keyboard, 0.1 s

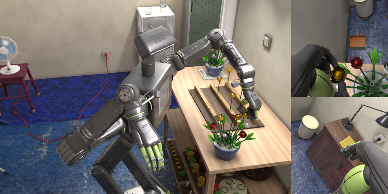R 5 715 766, -1 100 0, 57 0 -82, 96, tips 15 -12 123, 21 106 124, 4 106 125, -13 107 122, -28 104 102. L 470 880 1204, -23 97 10, -64 -23 73, 15, tips 17 -25 106, 17 -66 108, 6 -43 73, -10 -41 65, -22 -39 59. Base. Camera 1149, -1 53 85, 100 2 0

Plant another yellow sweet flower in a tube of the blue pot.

L> f1 x1
